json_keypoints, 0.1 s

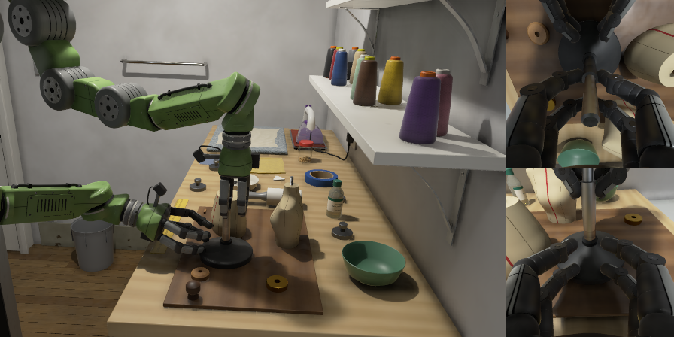R 465 -86 957, 94 -16 -29, -17 -99 0, 25, tips 18 -21 146, 18 21 147, -18 22 147, -18 -21 147. L 533 -98 1025, 0 0 -100, 21 98 0, 12, tips 18 14 146, 18 -14 146, -18 -5 143, -18 6 143. Base. Camera 460 -918 1410, 13 94 -33, 99 -12 4
{"right": {"points": [351.5, -66.4, 992.1, 468.4, -63.1, 957.1, 460.8, -107.9, 957.0], "thumb": [18.4, -20.7, 146.3], "index": [18.4, 20.8, 146.6], "middle": [-18.4, 21.5, 146.7], "ring": [-18.4, -20.9, 147.0]}, "left": {"points": [533.2, -98.7, 1144.6, 536.4, -82.5, 1024.6, 529.6, -113.8, 1024.5], "thumb": [18.4, 13.9, 146.1], "index": [18.4, -14.2, 145.8], "middle": [-18.4, -4.6, 142.8], "ring": [-18.4, 6.3, 142.9]}, "base": [0.0, 0.0, 0.000]}

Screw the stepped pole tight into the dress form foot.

{"right": {"points": [351.8, -67.3, 989.8, 468.6, -64.4, 954.4, 460.9, -109.1, 954.4], "thumb": [18.4, -20.3, 146.6], "index": [18.4, 20.3, 145.9], "middle": [-18.4, 21.5, 147.5], "ring": [-18.4, -21.1, 147.1]}, "left": {"points": [529.3, -106.3, 1143.8, 536.3, -99.1, 1023.8, 522.8, -114.2, 1023.8], "thumb": [18.4, -0.1, 140.1], "index": [18.4, 5.8, 136.8], "middle": [-18.4, 6.4, 137.8], "ring": [-18.4, -4.7, 137.9]}, "base": [0.1, 0.0, 0.000]}
